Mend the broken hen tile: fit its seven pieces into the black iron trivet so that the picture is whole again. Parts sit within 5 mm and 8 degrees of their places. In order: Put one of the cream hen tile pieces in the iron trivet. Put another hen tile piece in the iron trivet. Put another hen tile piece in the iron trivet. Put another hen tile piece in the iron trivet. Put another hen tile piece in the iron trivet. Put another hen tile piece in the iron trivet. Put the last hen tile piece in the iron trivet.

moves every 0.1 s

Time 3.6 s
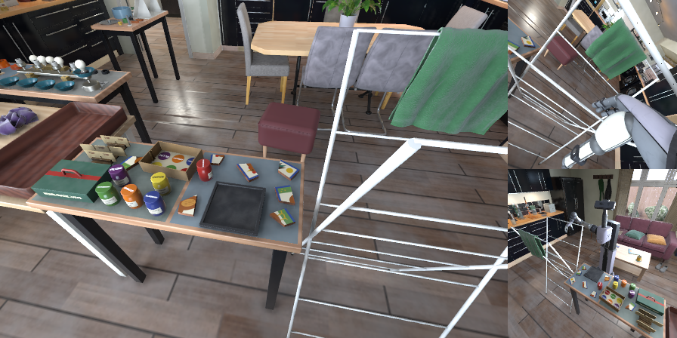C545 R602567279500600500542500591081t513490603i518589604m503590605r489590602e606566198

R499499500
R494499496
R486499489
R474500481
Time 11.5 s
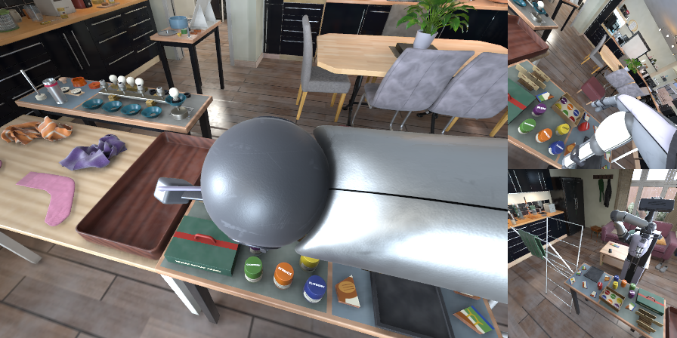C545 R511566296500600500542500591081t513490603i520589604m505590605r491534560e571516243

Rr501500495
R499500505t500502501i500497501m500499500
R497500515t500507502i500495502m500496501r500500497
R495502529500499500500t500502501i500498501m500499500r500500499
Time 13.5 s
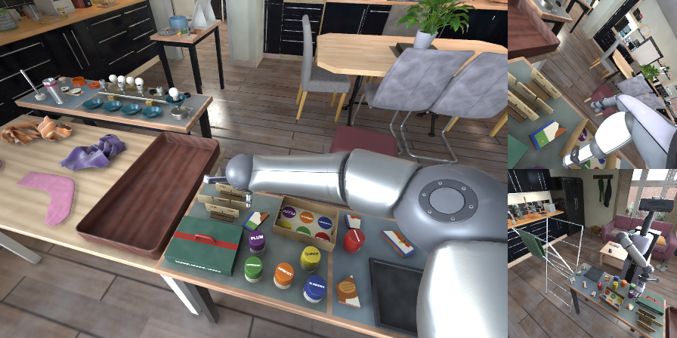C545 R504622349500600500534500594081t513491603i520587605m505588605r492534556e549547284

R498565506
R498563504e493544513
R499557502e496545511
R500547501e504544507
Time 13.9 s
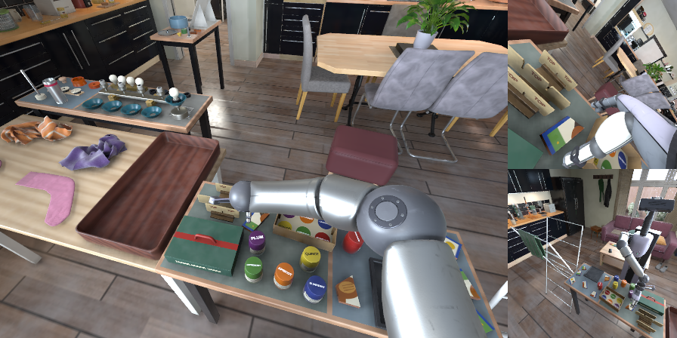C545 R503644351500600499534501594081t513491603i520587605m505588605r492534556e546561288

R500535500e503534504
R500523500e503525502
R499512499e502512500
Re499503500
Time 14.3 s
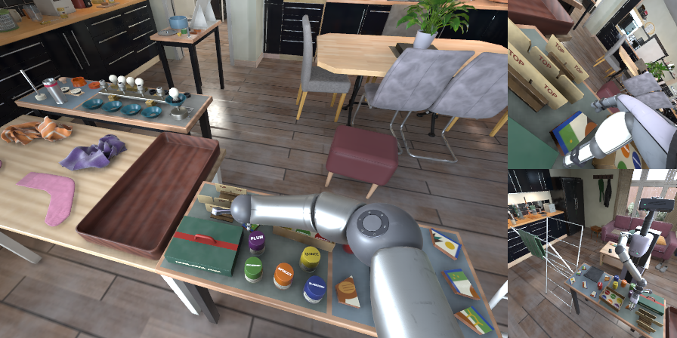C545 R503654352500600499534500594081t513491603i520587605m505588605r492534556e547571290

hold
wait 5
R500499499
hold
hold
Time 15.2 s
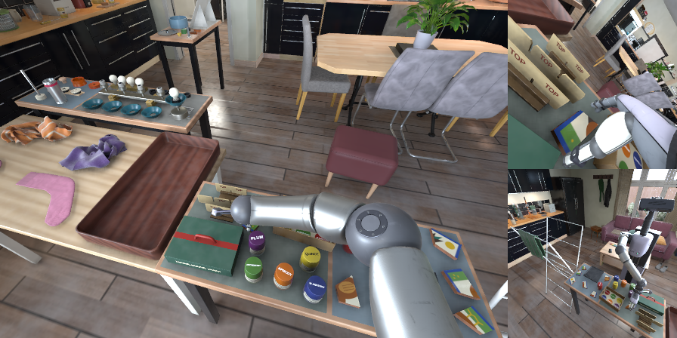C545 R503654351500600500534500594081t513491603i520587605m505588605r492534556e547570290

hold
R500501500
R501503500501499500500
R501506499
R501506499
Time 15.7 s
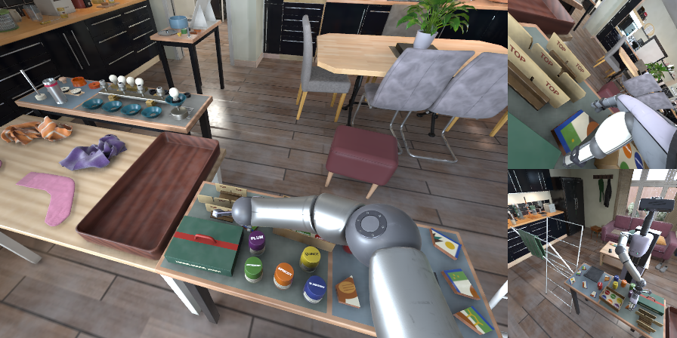C545 R504656351500600500533500594081t513491603i520587605m505588605r492534556e547571290

R501507499
R500506500
R500507499
R499507499
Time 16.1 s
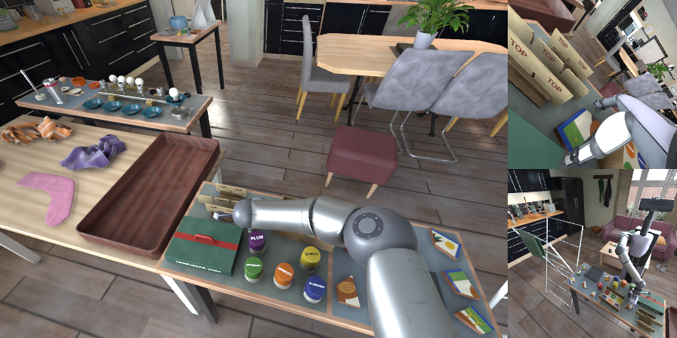C545 R504658352500600500533500594081t513491603i520587605m505588605r492534556e546573290

R500507499
R500506500
R500506500
R499506500
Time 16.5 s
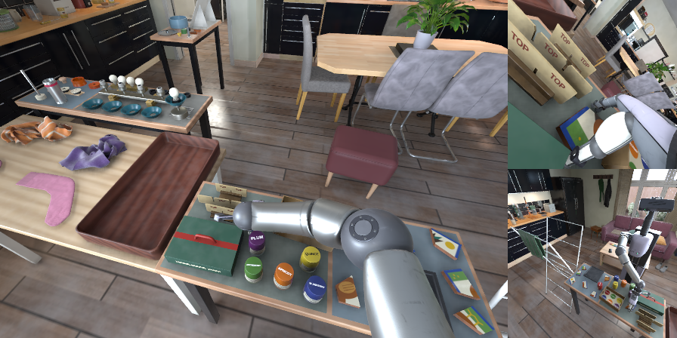C545 R504660352500600500533500594081t513491603i520587605m505588605r492534556e546574290

R499507499e505513499
R499507499e506516499
hold
R500499499e499497500
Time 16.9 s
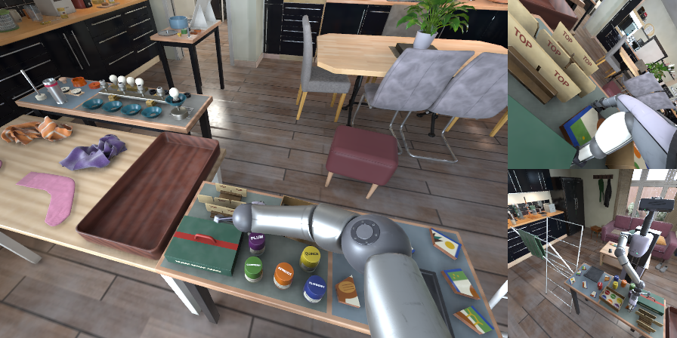C545 R503662352500600501533499594081t513491603i520587605m505588605r492534556e547578290

hold
R500499500
hold
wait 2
R501498499t500509501i500495500m500495500
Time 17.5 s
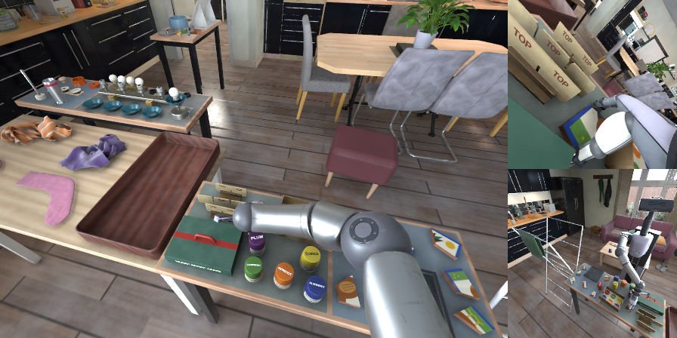C545 R504661351500600501533499594081t513491603i520587605m505588605r492534556e546576290

R501497499i500489500m500488500
Rm500489500
Rt500503501i500501500m500501500
Rt500511502i500506500m500501500r500500498
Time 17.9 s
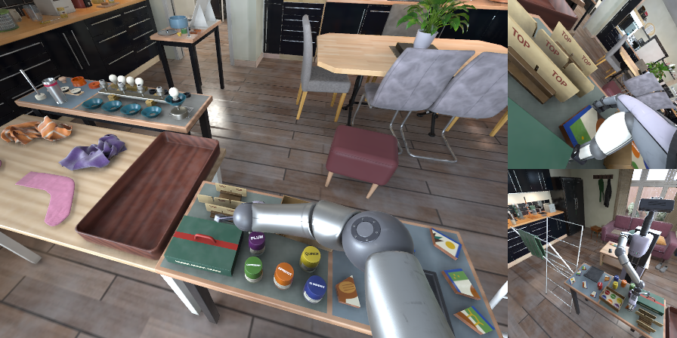C545 R504661351500600500533500594072t513496604i520579606m505581605r492534556e547576290

Rt500517502i500502501m500498500
Ri500496501m500493500r500500497
R499498500t500511500i500494501m500490500
R499493500r500500498
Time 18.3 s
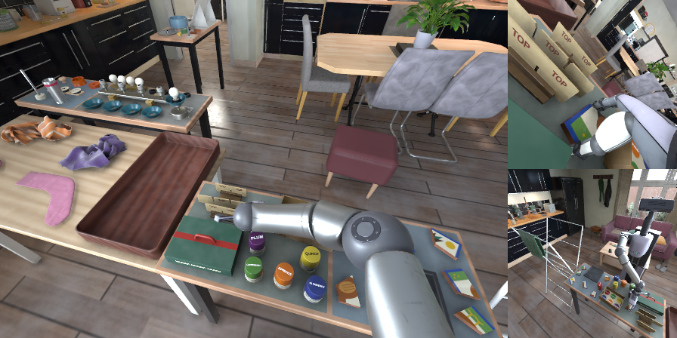C545 R504661351500600500533500594070t513501605i520583606m505585605r492534553e547576290

R500485499r500500498
R502472498m500492501r500500498
R505460495
R513450489500498500500t500512501i500497501r500500498
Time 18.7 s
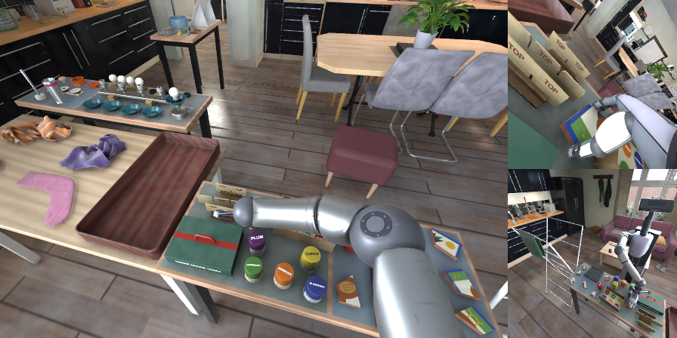C545 R505653351500600500533499594070t513500605i520582606m505584605r492534551e549570289

R522445482500497500500t500514500i500495501m500490500r500500498
R535450473500495500500
R543459466499495500500r500501498
R551472461499494500500e557469468
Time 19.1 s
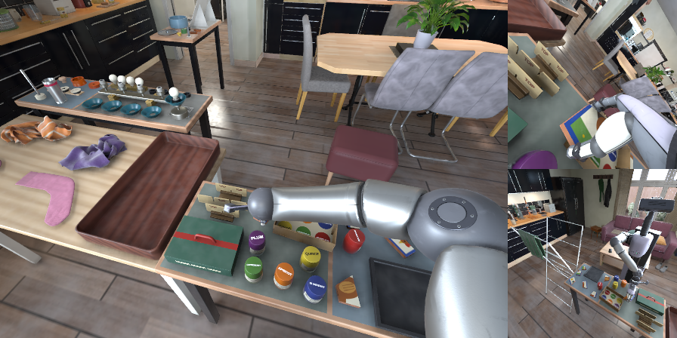C545 R514637344500600501528499596070t513500605i520581606m505583605r492534549e562555283

R555483458499494500500
R557492456499494500500
R557497456500494500500i499496501r500501499
R557499455499494500500
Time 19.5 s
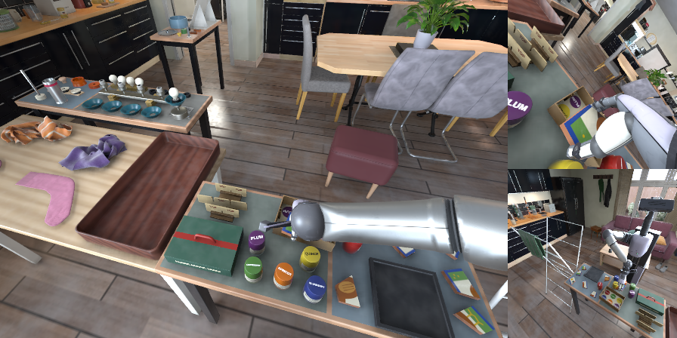C545 R533633330500600500522500598070t513500605i520582606m505583605r492535548e581548270

R557499456499494500500e551497443
R557499455499494500500
R556500456500494500500
R556500456500494500500
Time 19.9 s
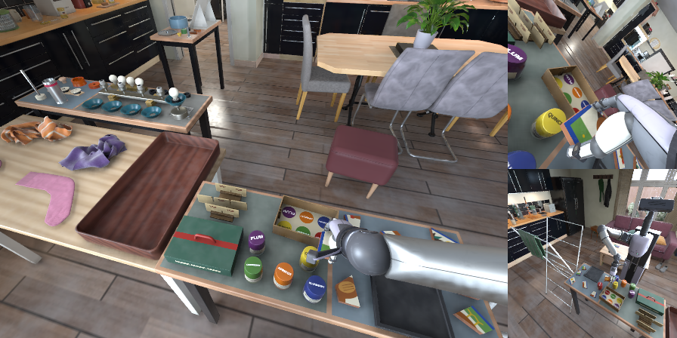C545 R553633315500600500514500599070t513500605i520582606m505583605r492536547e598547250

R556500456499494500500e530509420
R556503456499494500500
R555508457499494500500
R551518459500494500500
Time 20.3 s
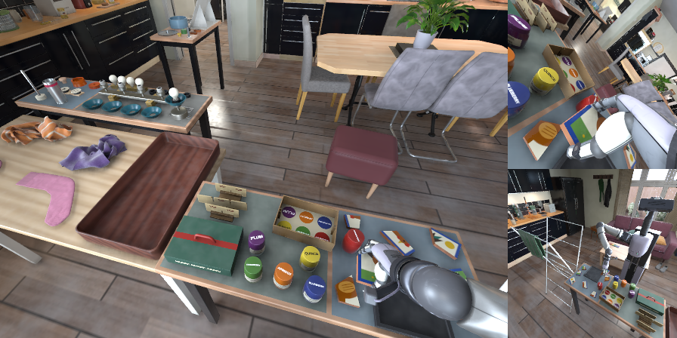C545 R572634300500600500507500600070t513500605i520582606m505583605r492536547e606552222

R546528464500495500500
R535538472500496500500e503529461
R524543480499497499500e503531481
R513538489499498499500e504527491
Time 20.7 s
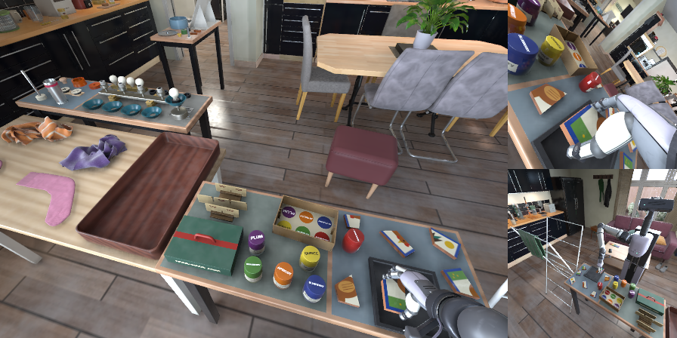C545 R586645290499600500502500600070t513500605i520582606m505583605r492536547e608561207

R506530495
R502517498
hold
hold
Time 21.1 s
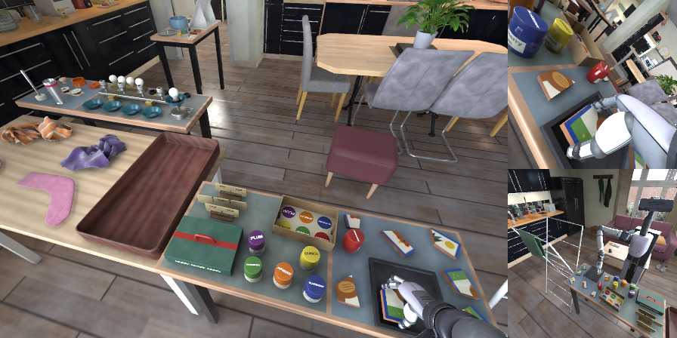C545 R587653288500600500501500600070t513500605i520582606m505583605r492536547e608567206

hold
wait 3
R498499502
hold
hold
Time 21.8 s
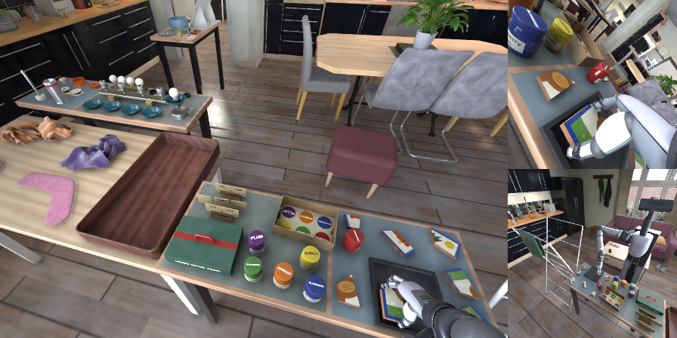C545 R587653288500600500501500600070t513500605i520582606m505583605r492536547e608567207

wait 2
R498500500
R498501500
R498503499500499500500
R498504499
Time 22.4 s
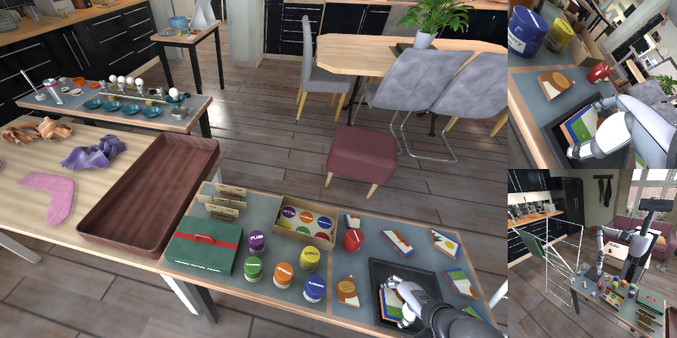C545 R587653288500600500501500600070t513500605i520582606m505583605r492536547e609567207

R498504498
R498504499
R498504499
R498504500
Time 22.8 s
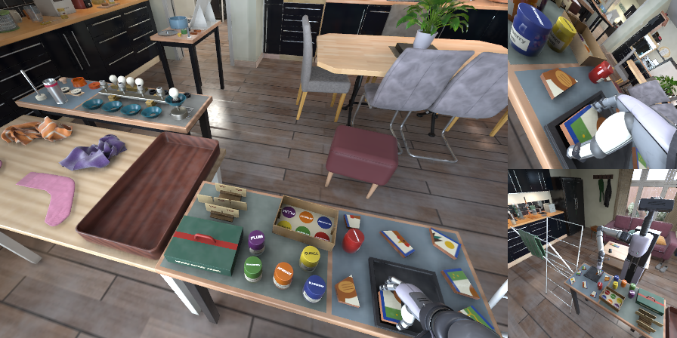C545 R587655288500600499500501600070t513500605i520582606m505583605r492536547e609568207

R499503500
hold
hold
hold
R499500500t499510500i501497500m500493500
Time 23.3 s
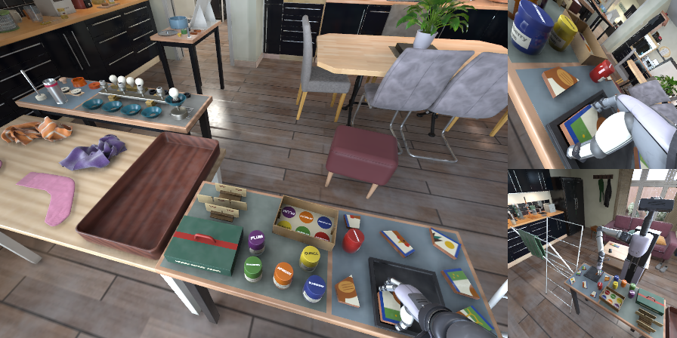C545 R587656287500600500500500600070t513500605i520582606m505583605r492536547e609568208

Rt500503500i500499500m500498500
R499500501t500499500i500501500m500501500
Rt500498500i499503500m500502500
R499498501t500498500m500503500
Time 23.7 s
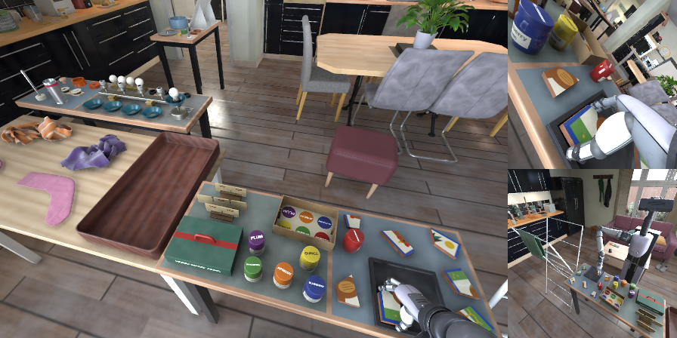C545 R587656288500600500500500600074t513498604i520584606m505585605r492536547e609568208

R499494500
R498489500500504500500t500498500i500499500m500501500
R496485501500510500500t500496500i501500500m500499500r500499504
R494486503500520500500i501502499r500498505
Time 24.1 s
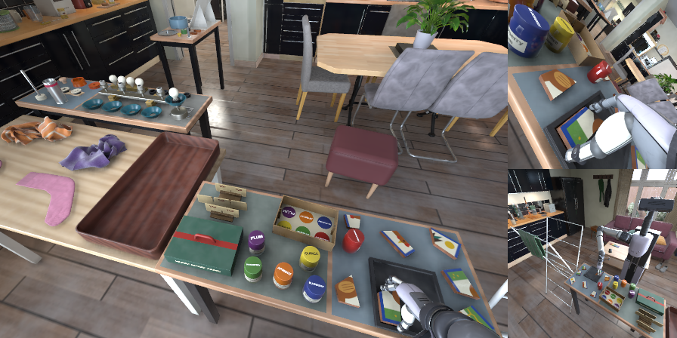C545 R587654288500600500502500600075t513496604i519582607m505587605r492536547e608568206

R492489504500530499500r500498507
R490493505500538499500i500504499
R488495506501541499500r500500504
R487496507501543500500
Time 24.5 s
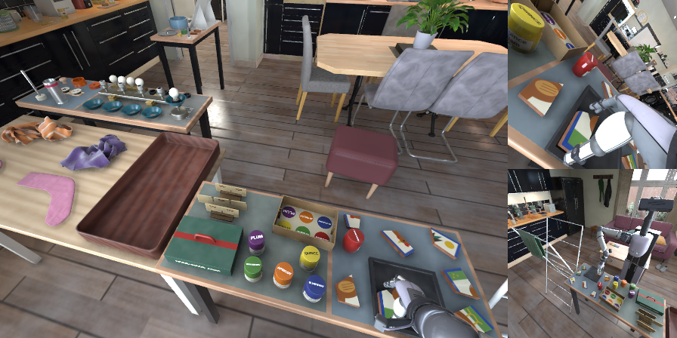C545 R584650289500600499542501591079t513493604i520583606m505586605r492533554e610568213

R487497507501544500500
R488498506501544500500
R488498506501544500500e490501559
R488498506500544500500e487504555
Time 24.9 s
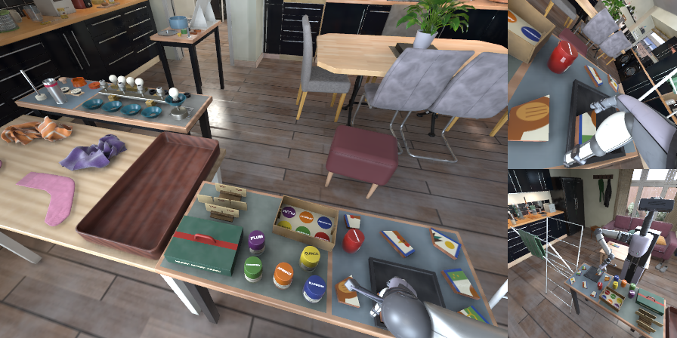C545 R580650291500600500581500559080t513493604i520585606m505586605r492534555e608565234

R487499506500544500500e486508550
R487499505500544499500e485510545
R487499505500544499500
R488499505500544499500
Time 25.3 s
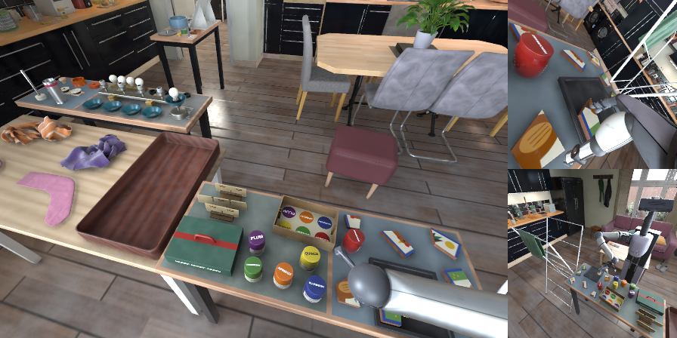C545 R576650293500600500599500511080t513493604i520585606m505586605r492534555e603568250

R488499505500543500500
R487500505500543500500e484509527
R487501505500543500500e484503525
R487501506500544500500e485502522
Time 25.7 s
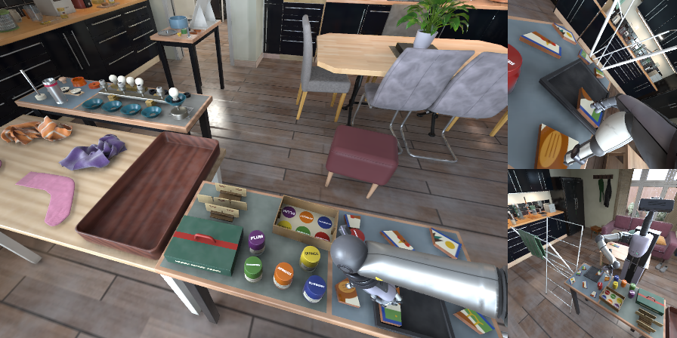C545 R572650294500600500592500461080t513493604i520585606m505586605r492534555e598571259

R488501506500544500500e484499521
R488502506500544500500e488501515
R488503505500543500500e492506510
R489504505500543500500
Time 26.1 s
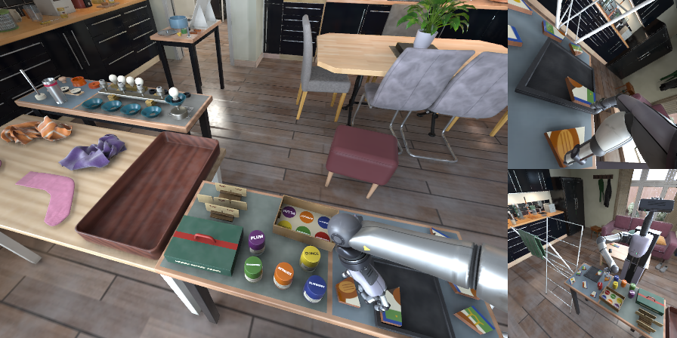C545 R569650296500600500561500421080t513493604i520585606m505586605r492534555e594571265

R489505504500543500500
R490507504500539500500
R492508503500534500500
R494510502500525500500
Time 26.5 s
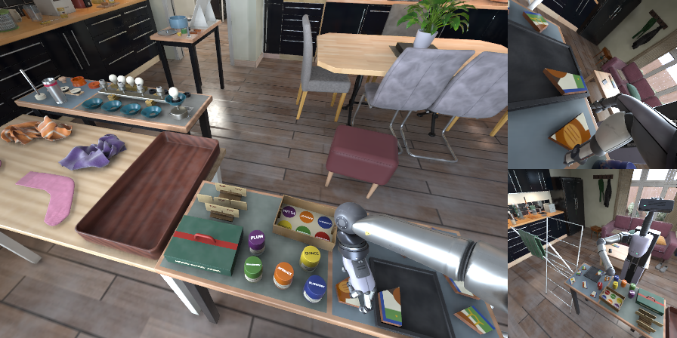C545 R566652298500600500519500402080t513493604i520585606m505586605r492534555e593575266

R496511501500516500500
R497509501500508500500
hold
hold
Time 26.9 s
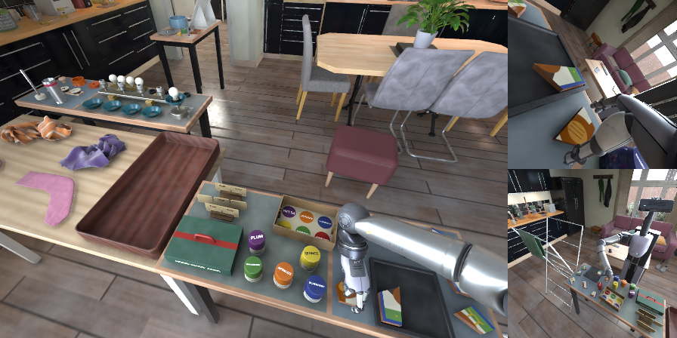C545 R565656298500600500504500400080t513493604i520585606m505586605r492534555e593578266

hold
hold
hold
R499499499
hold
hold
R499499499
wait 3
R498505499t500503501i500501500m500499500
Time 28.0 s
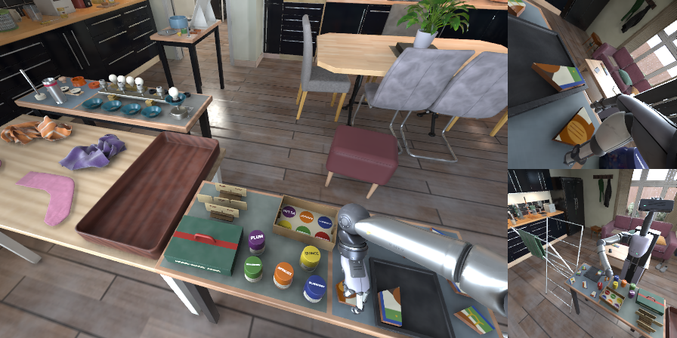C545 R565656298500600500504500400080t513493604i520585606m505586605r492534555e593578266

R498510498t500508501i500499500m500497500r500500499
R498512498t500502501i500501500m500499500r499500500
R499510499t500506501i500499500m500497500r500500499
R499506499t500497499i500501499m500499500r500500501
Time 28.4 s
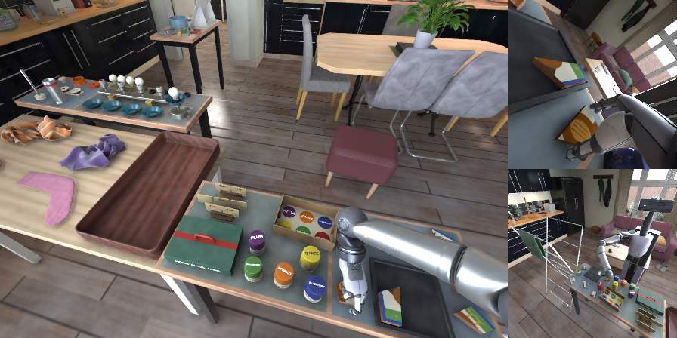C545 R564659298500600500504500400073t513498605i519583606m505584605r491534555e592579266

Rt500502500i500502499m500498500r501500500
Rt500506501i500501500m500496500r500500498
Rt500497499i501502499m500501500r499500500
Ri501502499r500500501
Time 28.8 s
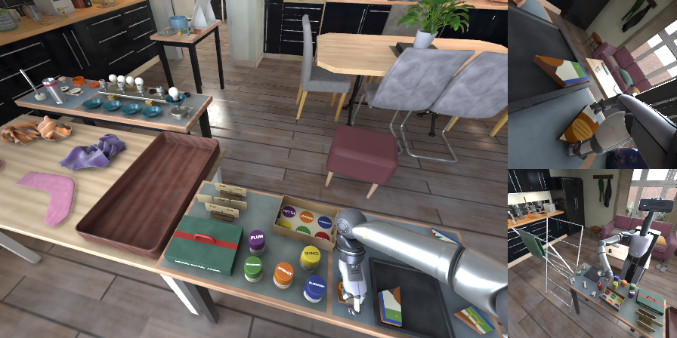C545 R564660297500600500504500400067t513501606i519581607m505581605r492534554e592580266

Ri501502499
Rt500505500i500499499m500490500
R499500500t500512500i500496498m500488500
Rt500512500m500488500
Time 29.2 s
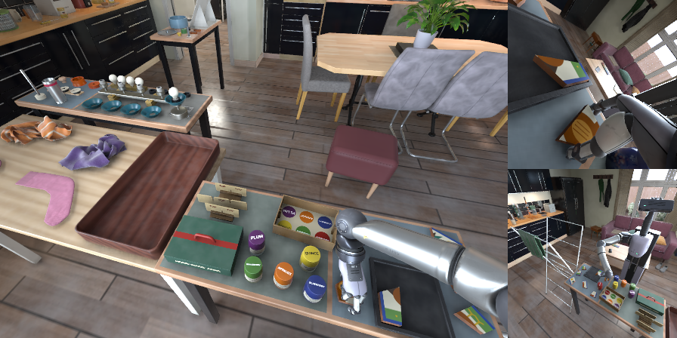C545 R564660297500600500504500400063t513501605i520578607m505576605r492534556e592580266

Rt500509500m500495500
Rt500501500i500506499m500499500
Rt500505500i500502501m500497499r500500498
Rt500511500i500499502m500494499
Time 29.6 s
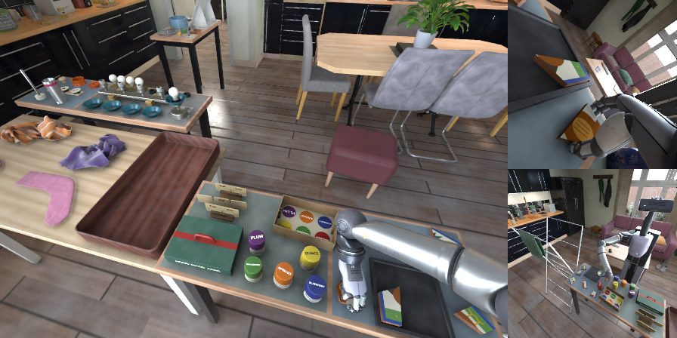C545 R564660298500600500504500400059t513505605i520581606m505573605r492534556e592580266

Rt500513500m500492499r500500497
R499496500t500514499i500495500m500491498
R499490500i500494500m500490499r500500498
R500483500500495500500r500500498
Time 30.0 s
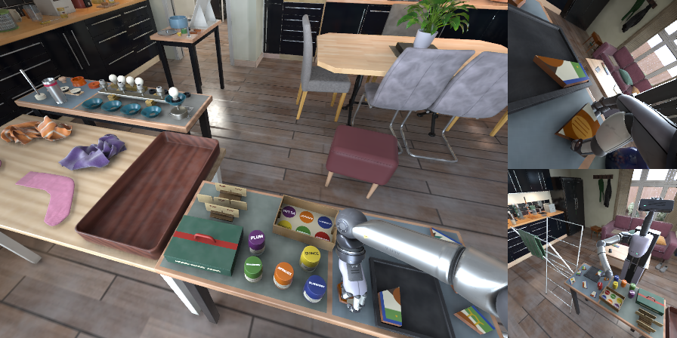C545 R564659298500600500504500400054t513509605i520578606m505571605r492534553e592579266

R503476500500487500500t500513499m500490499r500500498
R507473499500477500500r500500498
R511474499500467500500
R515477498500460500500r500500498
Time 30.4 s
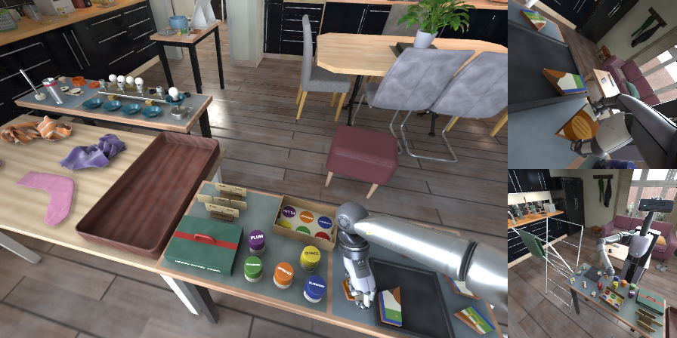C545 R566652298500600500521500402053t513508605i520577606m505571605r492534551e593574266

R518482498500456500500
R519486498500454500500e508485489
R520489498500454499500r500501498
R521492498500454499500
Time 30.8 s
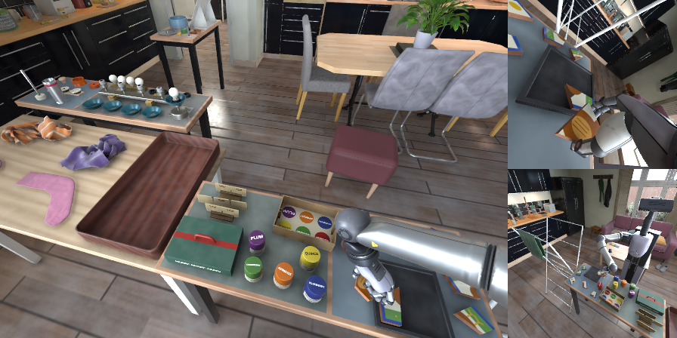C545 R573647297500600500571500430053t513508605i520577606m505571605r492534549e596569262

R521494498500454500500
R521496498500454500500
R521497497500455500500r499501499
R520498497500455500500
